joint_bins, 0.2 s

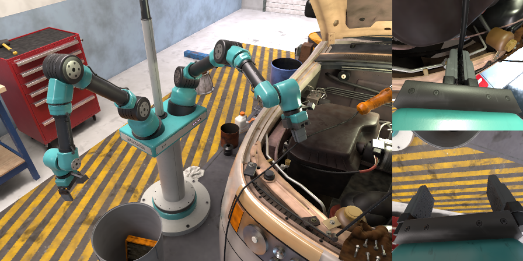R joints 75 17 127 -1 18 -106, 73 -660 823, 7 5 -100, 51 -86 -1, 94. L joints -28 57 56 -30 49 102, 835 -60 1092, 49 -13 -86, 76 -42 49, 6. Camera 1102 -977 1802, -53 60 -60, 78 63 -4

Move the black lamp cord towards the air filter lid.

128 128 128 128 128 128 254 133 127 126 131 128 121 16
